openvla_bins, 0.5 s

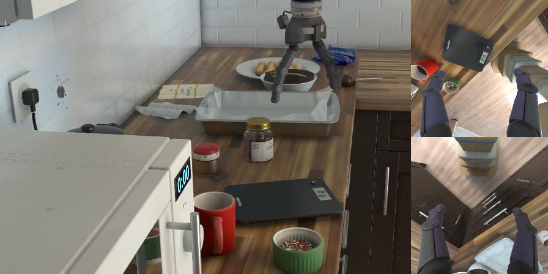R 577 -137 1579, 4 94 35, -85 22 -48, 126, tips 0 -74 146, 0 74 147. L 199 -96 1366, 4 94 35, 85 -22 48, 126, tips 0 75 146, 0 -74 147. Camera 639, -4 -94 -35

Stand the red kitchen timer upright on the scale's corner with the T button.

130 161 140 128 128 128 255 128 128 128 128 128 128 129 161 140 128 128 128 255 128 128 128 128 128 128
